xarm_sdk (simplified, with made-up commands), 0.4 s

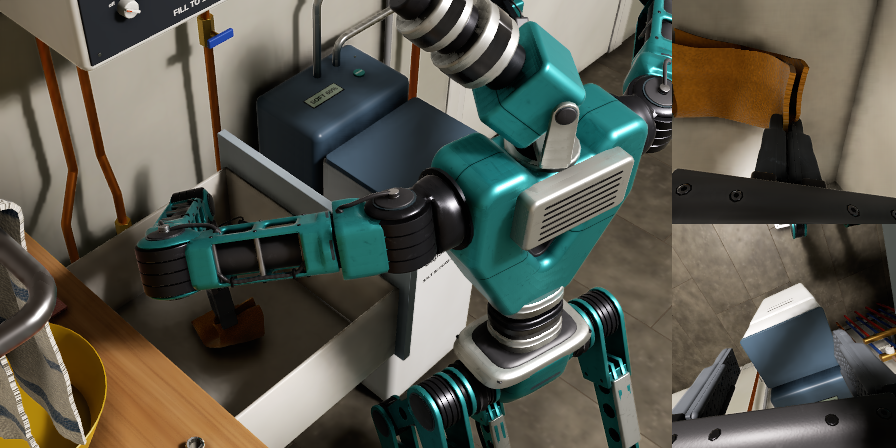R 380 -195 1018, 0 0 -100, 0 100 0, 94. L 338 357 730, -41 0 -91, -91 -2 41, 6. Camera -669 788 2041, 59 -38 -71, -54 -84 0
right.set_servo_cartesian([379.8, -194.9, 1018.4, 180.0, 0.0, 180.0])
right.set_gripper_position(850)
left.set_servo_cartesian([338.4, 357.0, 730.0, 155.6, 0.1, -89.0])
left.set_gripper_position(53)

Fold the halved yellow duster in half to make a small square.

right.set_servo_cartesian([380.1, -194.7, 1018.1, 180.0, 0.0, 180.0])
left.set_servo_cartesian([366.7, 357.2, 728.8, 153.0, -0.1, -89.0])
left.set_gripper_position(55)
